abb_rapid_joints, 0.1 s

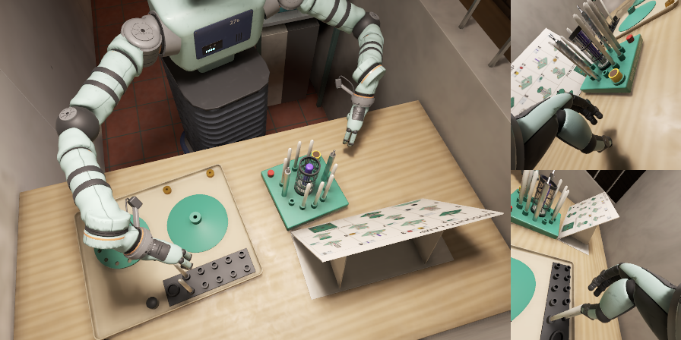R joints 83 71 -58 56 136 -82 -18, 646 -391 190, 0 0 -100, 74 68 0, 23, tips 13 22 104, 20 56 105, 5 57 106. L joints 39 59 -22 114 88 -82 29, 509 221 64, 0 0 -100, -77 64 0, 30, tips 12 -18 105, 20 -61 106, 5 -61 105. Torso joints 189. Base. Camera 905 -325 1000, -41 22 -89, 49 87 -1
T_ROB_R: MoveAbsJ [83.0,71.2,-58.2,56.5,136.0,-81.5,-18.4], vmax, fine, tool0;
T_ROB_R: g_MoveTo 22.6;
T_ROB_R: Set_thumb [12.9,21.7,104.5];
T_ROB_R: Set_index [20.4,56.5,105.1];
T_ROB_R: Set_middle [5.0,57.3,105.5];
T_ROB_L: MoveAbsJ [38.7,58.9,-21.9,114.3,88.2,-82.2,28.7], vmax, fine, tool0;
T_ROB_L: g_MoveTo 30.0;
T_ROB_L: Set_thumb [12.3,-18.1,105.0];
T_ROB_L: Set_index [20.4,-60.8,105.6];
T_ROB_L: Set_middle [5.2,-60.6,104.9];
Set_torso [189.4];
Set_base [0.0,0.0,0.0];

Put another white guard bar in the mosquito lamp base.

T_ROB_R: MoveAbsJ [82.8,71.0,-57.9,54.8,136.2,-82.2,-19.4], vmax, fine, tool0;
T_ROB_R: g_MoveTo 22.9;
T_ROB_R: Set_thumb [12.8,21.8,104.5];
T_ROB_R: Set_middle [5.0,57.4,105.5];
T_ROB_L: g_MoveTo 30.2;
T_ROB_L: Set_thumb [12.3,-18.2,105.0];
T_ROB_L: Set_index [20.4,-60.8,105.5];
Set_base [-0.1,-0.1,0.0];
